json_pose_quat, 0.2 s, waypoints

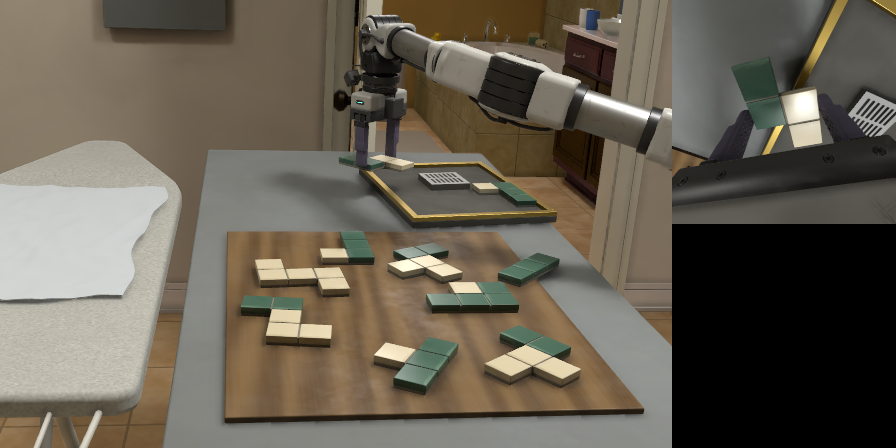R 632 -542 79, 0 0 -100, -81 -58 0, 78. Base. Camera 1121 1035 495, -24 -92 -32, -97 24 4
{"arm": {"position": [0.632, -0.542, 0.079], "rotation": [0.001, -0.890, 0.456, 0.001], "gripper": 0.078}, "base": [0.000, 0.000, 0.000]}

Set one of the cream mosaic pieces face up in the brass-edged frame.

{"arm": {"position": [0.582, -0.601, 0.069], "rotation": [0.001, -0.763, 0.646, -0.002], "gripper": 0.065}}
